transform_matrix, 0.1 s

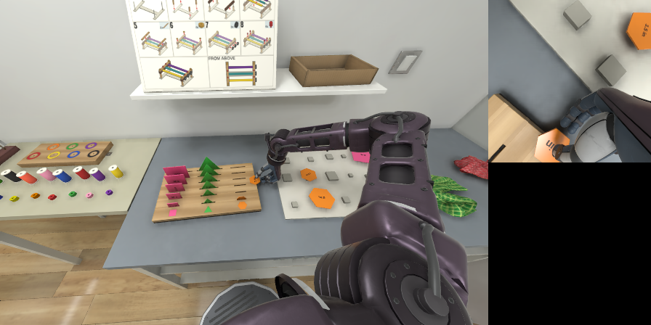R 446 -288 33, 25 65 -72, -26 -67 -69, 22, tips 13 22 105, 20 57 105, 5 56 106, -8 34 56, -17 33 50. Base. Head -28 47. Camera 121 -41 557, 60 -32 -73, -47 -88 0
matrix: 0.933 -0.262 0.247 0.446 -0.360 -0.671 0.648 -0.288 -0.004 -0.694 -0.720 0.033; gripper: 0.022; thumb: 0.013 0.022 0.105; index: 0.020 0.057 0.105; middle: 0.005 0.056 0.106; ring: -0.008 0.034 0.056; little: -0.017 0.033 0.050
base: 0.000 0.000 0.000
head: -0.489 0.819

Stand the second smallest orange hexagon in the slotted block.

matrix: 0.939 -0.251 0.235 0.449 -0.344 -0.676 0.652 -0.282 -0.005 -0.693 -0.721 0.026; gripper: 0.019; thumb: 0.013 0.026 0.104; index: 0.020 0.054 0.105; middle: 0.005 0.054 0.105; ring: -0.009 0.034 0.056
head: -0.491 0.819
